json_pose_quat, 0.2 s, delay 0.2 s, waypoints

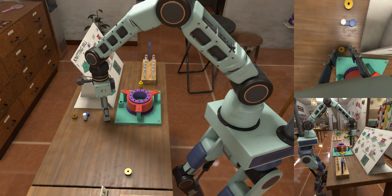R 485 -278 908, 0 0 -100, 0 -100 0, 45. Base. Camera 532 463 1573, -24 -74 -63, -95 30 0
{"arm": {"position": [0.485, -0.278, 0.908], "rotation": [0.001, -1.000, 0.002, -0.001], "gripper": 0.045}, "base": [0.000, 0.000, 0.000]}

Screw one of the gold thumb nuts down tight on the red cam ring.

{"arm": {"position": [0.485, -0.275, 0.904], "rotation": [0.000, -1.000, 0.002, -0.002], "gripper": 0.040}}
